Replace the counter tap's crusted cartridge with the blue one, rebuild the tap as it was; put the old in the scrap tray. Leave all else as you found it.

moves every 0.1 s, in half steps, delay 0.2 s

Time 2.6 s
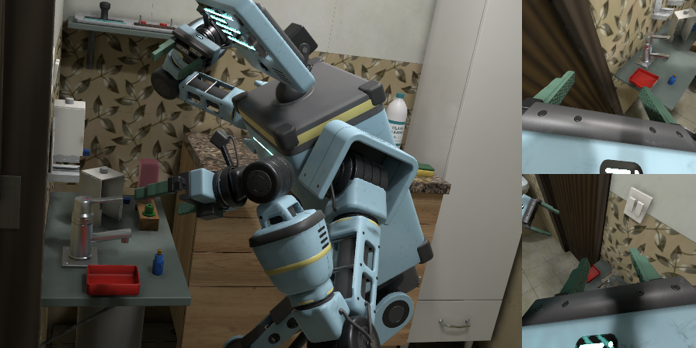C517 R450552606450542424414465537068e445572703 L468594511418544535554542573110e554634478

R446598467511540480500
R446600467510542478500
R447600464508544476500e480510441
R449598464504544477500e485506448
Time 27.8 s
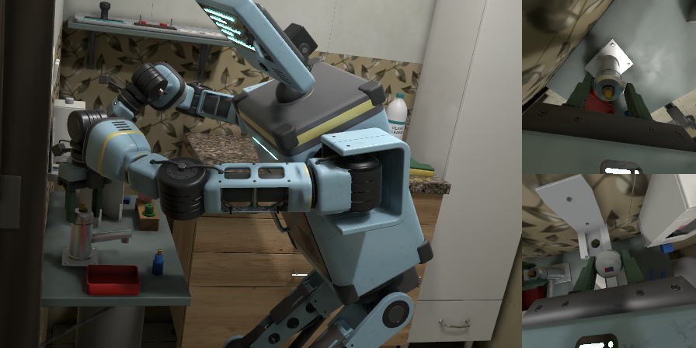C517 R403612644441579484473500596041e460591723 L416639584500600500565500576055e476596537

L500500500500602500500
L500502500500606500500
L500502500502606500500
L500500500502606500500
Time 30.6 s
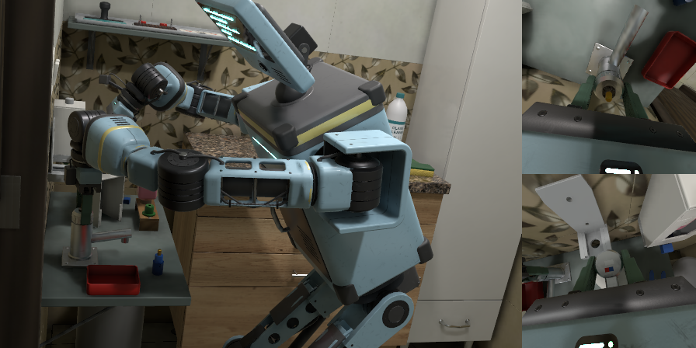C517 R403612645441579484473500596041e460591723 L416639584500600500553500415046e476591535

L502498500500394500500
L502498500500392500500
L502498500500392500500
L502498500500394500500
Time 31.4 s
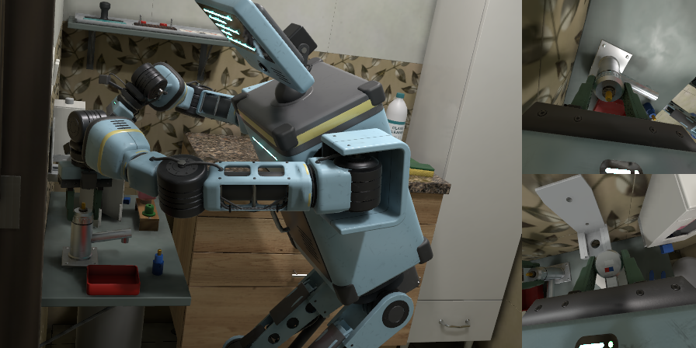C517 R403612645441579484473500596041e460591723 L416639584500600500584500554046e476594536

hold
hold
L502500500500500500500
hold
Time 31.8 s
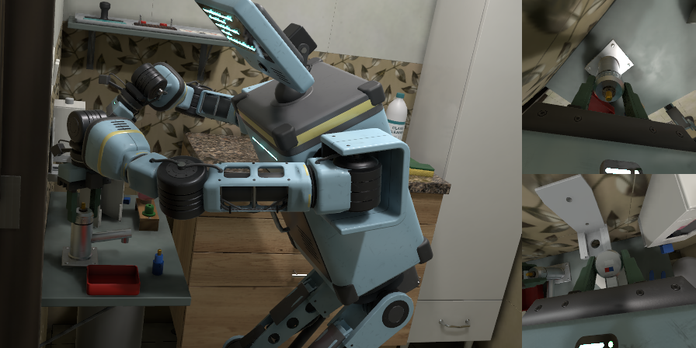C517 R403612645441579484473500596041e460591723 L416639584500600500565500576046e476595536

hold
hold
L500500500500500500500
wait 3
L500500500500500500510
L500500500500500500509
hold
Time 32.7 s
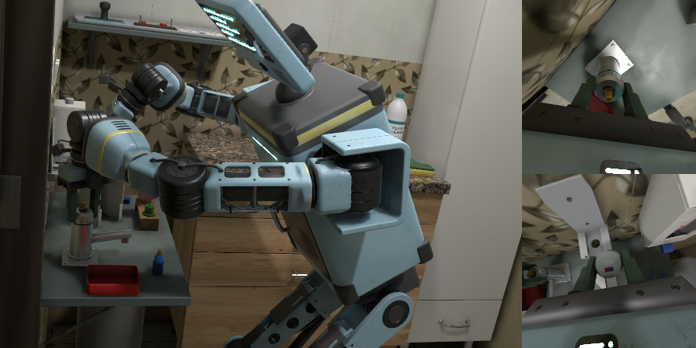C517 R403612644441579484473500596041e460591723 L416639584500600500564500577046e476595536

hold
L500500500500502500500
L502500500500530500500e499488494
L502500500500570500500
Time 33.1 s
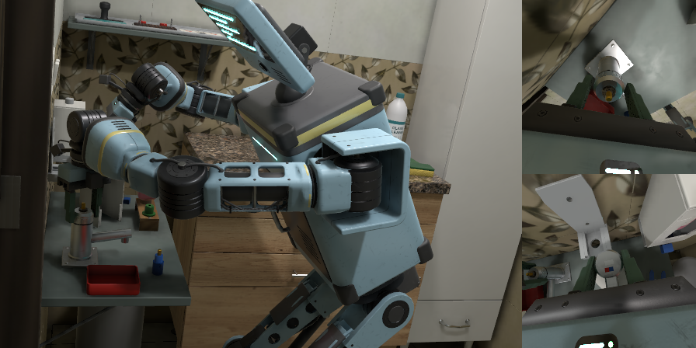C517 R403612644441579484473500596041e460591723 L416639584500600500564500577055e476595536

L502498500500596500500
L502500500500604500500
L500500500500606500500
L500500500500606500500
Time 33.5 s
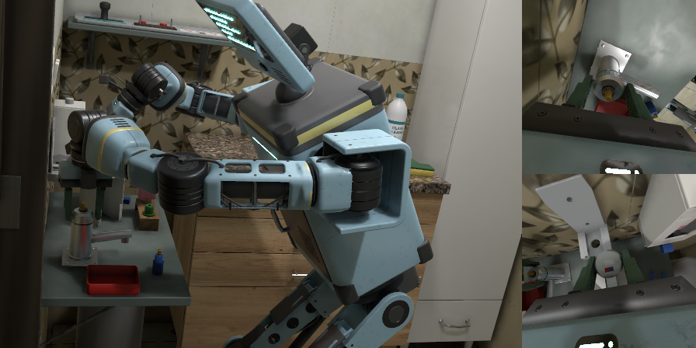C517 R403612644441579484473500596041e460591723 L416639584500600500594500534055e476592535

L500498500500606500500
L500500500500606500500
L500500500500606500500
L500500498500608500500
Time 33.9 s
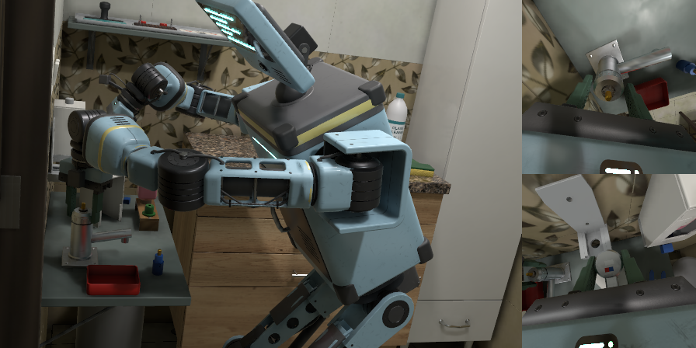C517 R403612644441579484473500596041e460591723 L416639584500600500590500457055e476591535

L500500500500608500500
L500500500500606500500
L500500500500606500500
L500500500500608498500
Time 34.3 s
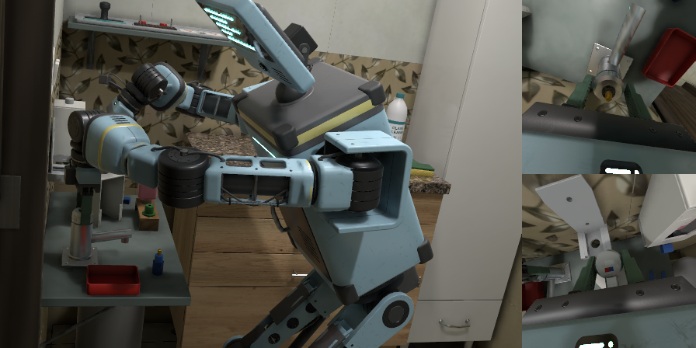C517 R403612644441579484473500596041e460591723 L416639584500600500532500405055e475589535

L500500500500584498500
L500500500500542500500
hold
hold
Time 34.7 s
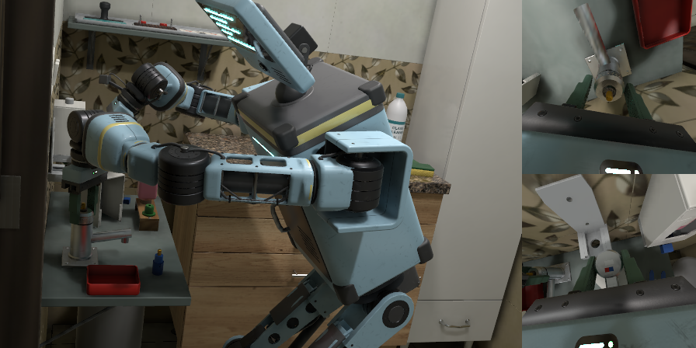C517 R403612645441579484473500596041e460591723 L416639584500600500466500406055e475588535

L500500500500498500482
hold
hold
hold
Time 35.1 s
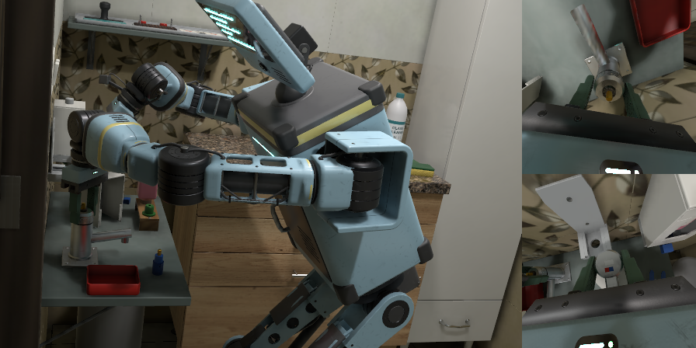C517 R403612644441579484473500596041e460591723 L416639584500600500465500406047e475588535

L500500500500476500500
L500500500500434500500
L500500500500404500500
L500500500500394500500
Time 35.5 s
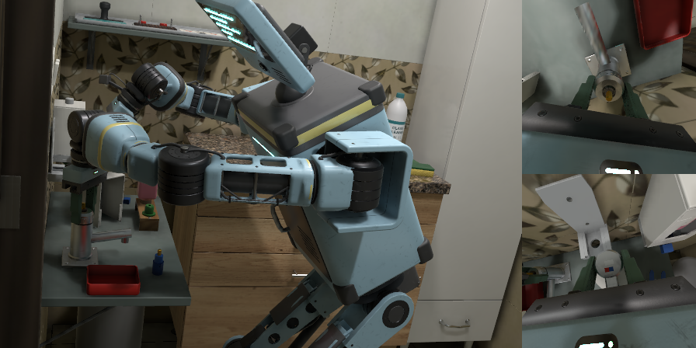C517 R403612644441579484473500596041e460591723 L416639584500600500478500402046e475588535

L500500500500394500500
L500498500500392500500
L500498500500392500500
L500498500500394500500
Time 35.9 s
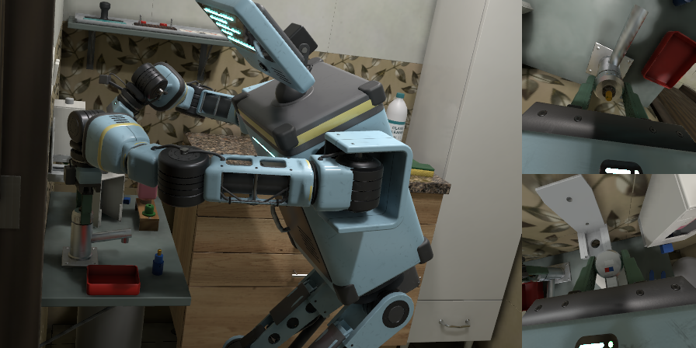C517 R403612645441579484473500596041e460591723 L416639584500600500553500415046e475589535

L500498500500394500500e500510502
L500498500500394500500
L500498500500392500500
L500498500500392500500
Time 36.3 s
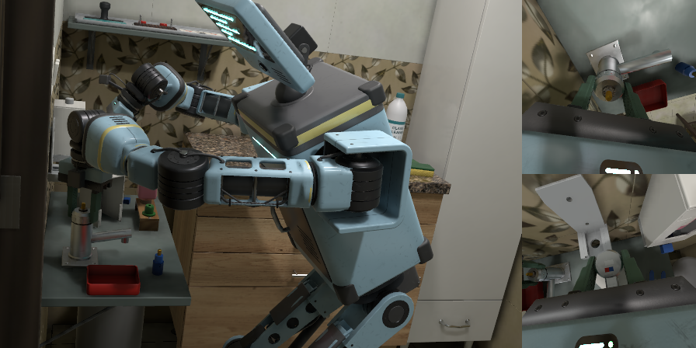C517 R403612644441579484473500596041e460591723 L416639584500600500598500478046e476590535

L500498500500392500500
L500498500500394500500
L500498500500418498510
L500498500500458498509
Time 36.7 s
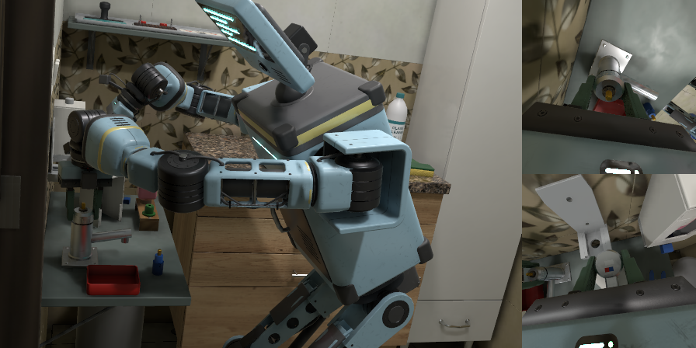C517 R403612645441579484473500596041e460591723 L416639584500600500584500555046e476591535

hold
hold
L502502500500524500500
L502502500500566500500
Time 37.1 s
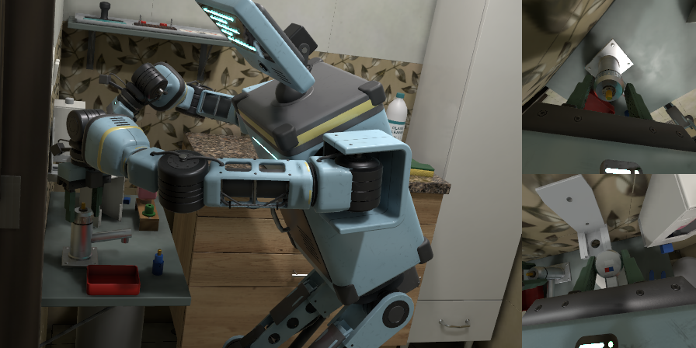C517 R403612644441579484473500596041e460591723 L416639584500600500565500576055e476592536

L500500500500596502500
L500498500500608500500
L500500500500606500500
L500500500500606500500
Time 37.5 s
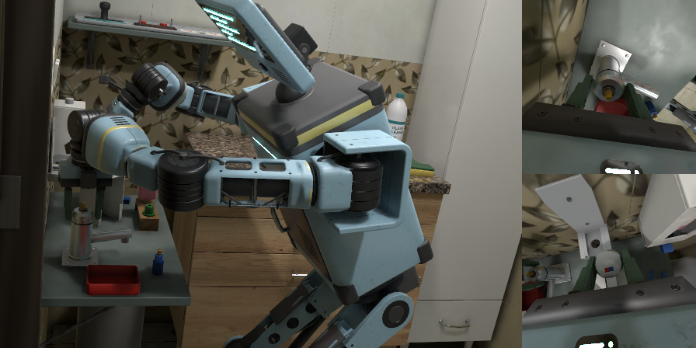C517 R403612644441579484473500596041e460591723 L416639584500600500594500534055e476591535

L500500500502608500500
L500500500502606500500
L500500498500606500500
L500500500500608500500
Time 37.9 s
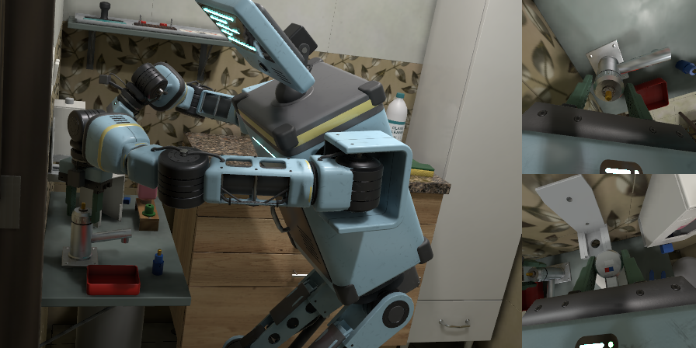C517 R403612644441579484473500596041e460591723 L416639584500600500590500456055e475589535

L500500500500608500500
L500500500500606500500
L500500500500606500500
L500500500500608500500
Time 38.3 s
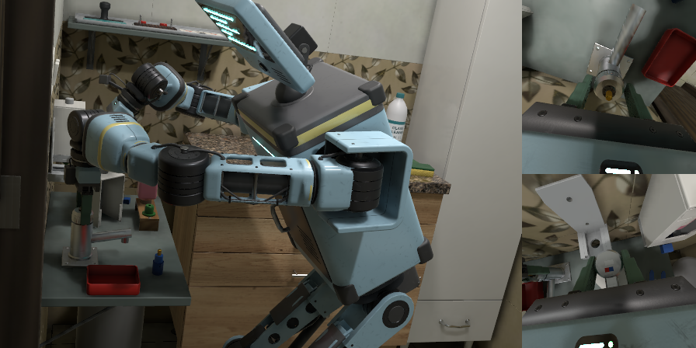C517 R403612644441579484473500596041e460591723 L416639584500600500532500405055e475588535

L500500500500584500500
L500500500500542500500
hold
hold
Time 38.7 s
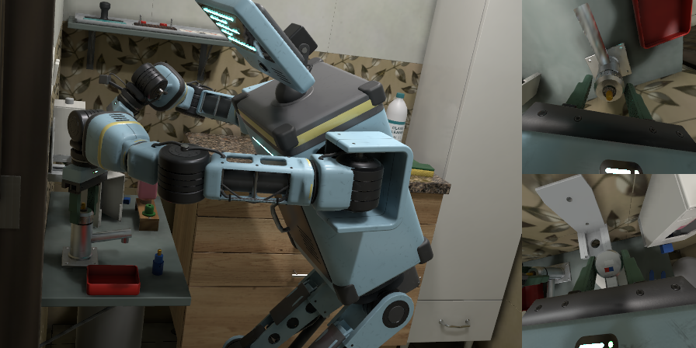C517 R403612644441579484473500596041e460591723 L416639584500600500466500406055e475587535

L500500500500498500482
hold
hold
L500500500
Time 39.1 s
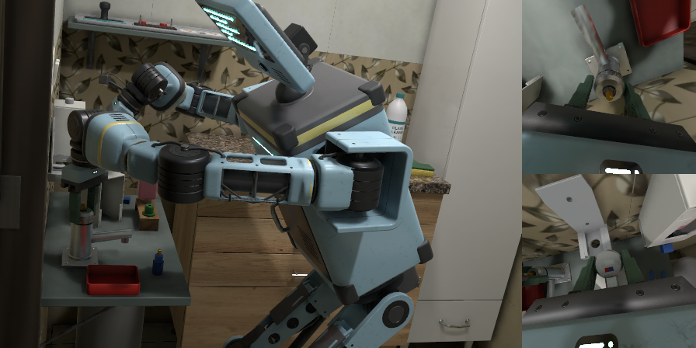C517 R403612644441579484473500596041e460591723 L416639584500600500465500406047e475587535

L500500500500476500500e500508502
L500500500500434500500
L500500500500404500500
L500500500500394500500
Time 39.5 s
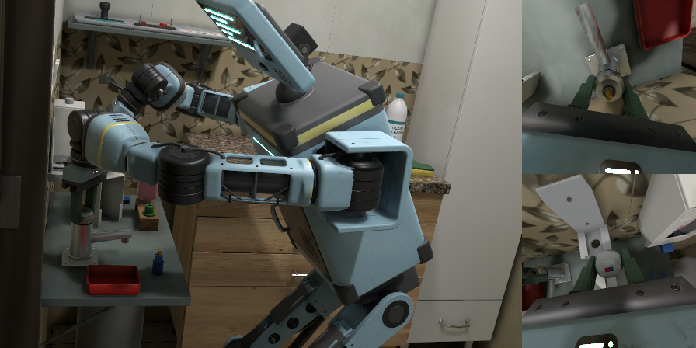C517 R403612644441579484473500596041e460591723 L416639584500600500478500402046e475588535

L500500500500392500500
L500500500500394500500
L500500500500394500500
L500500500500392500500
